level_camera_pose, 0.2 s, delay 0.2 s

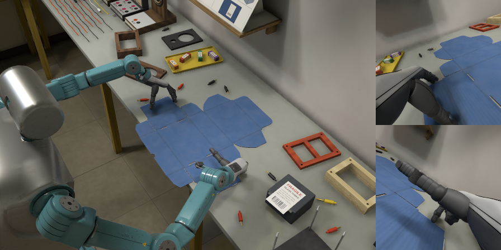R 177 1178 908, 14 93 35, 80 -32 51, 8, tips 123 19 42, 21 43 119, 5 40 64. L -115 1162 1280, 13 90 -42, -83 -13 -54, 96, tips 15 12 123, 21 -106 124, 5 -108 125. Base. Camera 1969, 0 71 70, 100 1 0
R544795477514593535580468551008t500500500i500500500m500500500 L471791570513590458417487446096t500500500i500500500m500500500 B500500500

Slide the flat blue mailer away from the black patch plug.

R537795470515593534581469549007i500498500m500499500 L467791565511590457415486449096m499502501
